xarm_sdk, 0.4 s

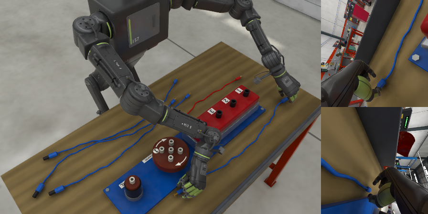R 597 -249 26, -32 -64 -70, 90 -44 -1, 16, tips 15 25 125, 15 68 125, 6 44 74, -10 40 66, -21 39 60. L 601 427 35, 6 41 -91, -99 15 1, 19, tips 15 -23 124, 15 -71 126, 6 -44 74, -10 -40 66, -22 -39 60. Base. Camera 877 -612 1004, -49 44 -76, 67 74 0
right.set_servo_cartesian([597.4, -248.9, 26.3, -179.2, 45.6, 64.4])
right.set_gripper_position(139)
right.move_thumb(14.6, 25.1, 124.5)
right.move_index(15.0, 68.1, 125.3)
right.move_middle(6.4, 43.5, 74.5)
right.move_ring(-9.6, 40.4, 66.0)
right.move_little(-21.2, 39.4, 59.7)
left.set_servo_cartesian([601.0, 427.0, 35.3, 179.6, 24.5, -98.8])
left.set_gripper_position(168)
left.move_thumb(15.1, -23.5, 124.1)
left.move_index(14.9, -71.0, 125.6)
left.move_middle(6.4, -44.0, 74.2)
left.move_ring(-10.3, -39.7, 66.2)
left.move_little(-21.6, -38.7, 59.6)
base.move(0.0, 0.0, 0.0)

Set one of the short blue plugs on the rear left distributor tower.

right.set_servo_cartesian([596.9, -248.6, 11.2, -179.4, 45.3, 63.4])
right.set_gripper_position(138)
right.move_thumb(14.7, 25.2, 124.5)
right.move_index(14.4, 67.9, 125.1)
right.move_middle(6.3, 43.4, 74.0)
right.move_ring(-9.7, 40.4, 66.0)
right.move_little(-21.0, 39.5, 59.8)
left.set_servo_cartesian([601.7, 426.9, 11.5, 179.8, 24.9, -98.2])
left.set_gripper_position(167)
left.move_thumb(15.2, -23.3, 124.1)
left.move_index(15.5, -70.8, 124.9)
left.move_middle(6.4, -43.9, 74.3)
left.move_ring(-10.4, -39.9, 66.1)
left.move_little(-21.4, -38.6, 59.5)
base.move(0.1, 0.0, 0.0)
